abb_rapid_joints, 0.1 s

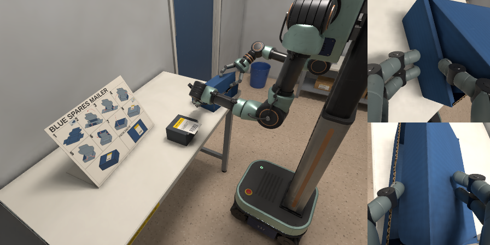R joints -14 -5 110 44 -71 -14, 438 -51 115, 41 71 -57, 86 -10 49, 63, tips 0 -40 146, 12 37 147, -12 41 146. L joints -1 9 95 53 -73 69, 486 135 77, 33 -66 -67, -40 -74 54, 22, tips 0 21 145, 12 -19 146, -12 -18 146. Torso joints 810. Base. Camera -32 981 750, 47 -60 -64, -82 -57 -6
T_ROB_R: MoveAbsJ [-13.5,-5.1,110.4,44.4,-71.3,-14.1], vmax, fine, tool0;
T_ROB_R: g_MoveTo 62.5;
T_ROB_R: Set_thumb [0.0,-40.3,145.9];
T_ROB_R: Set_index [11.5,37.5,146.5];
T_ROB_R: Set_middle [-11.5,41.2,146.3];
T_ROB_L: MoveAbsJ [-1.3,9.3,95.3,52.8,-73.3,68.8], vmax, fine, tool0;
T_ROB_L: g_MoveTo 22.4;
T_ROB_L: Set_thumb [0.0,20.9,145.5];
T_ROB_L: Set_index [11.5,-18.7,146.1];
T_ROB_L: Set_middle [-11.5,-18.4,146.2];
Set_torso [810.2];
Set_base [0.0,0.0,0.0];

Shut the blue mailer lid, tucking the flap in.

T_ROB_R: MoveAbsJ [-13.6,-4.9,109.6,44.9,-70.6,-14.8], vmax, fine, tool0;
T_ROB_R: g_MoveTo 48.0;
T_ROB_R: Set_thumb [0.0,-38.0,145.8];
T_ROB_R: Set_index [11.5,36.6,146.5];
T_ROB_R: Set_middle [-11.5,37.7,146.7];
T_ROB_L: MoveAbsJ [-1.3,8.9,94.9,52.0,-73.3,68.5], vmax, fine, tool0;
T_ROB_L: g_MoveTo 19.9;
T_ROB_L: Set_thumb [0.0,18.3,145.3];
T_ROB_L: Set_index [11.5,-18.2,146.1];
T_ROB_L: Set_middle [-11.5,-19.0,146.2];
